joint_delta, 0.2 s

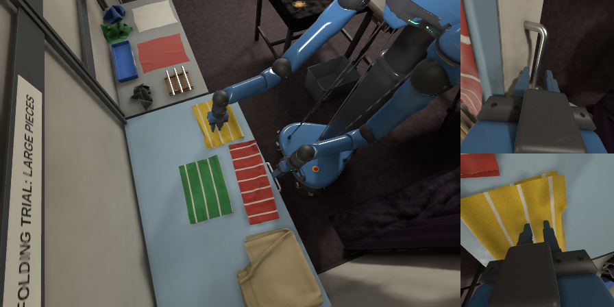R joints -9 46 50 -2 -84 -79, 725 -118 842, 21 0 -98, 98 -2 21, 26. L joints -3 -6 103 -1 -67 -87, 509 199 731, 50 -1 -87, -87 0 -50, 32. Torso joints 626. Base. Camera 816 471 1826, -10 -39 -91, -94 34 -4

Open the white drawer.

L499508476499517501500 B500500500
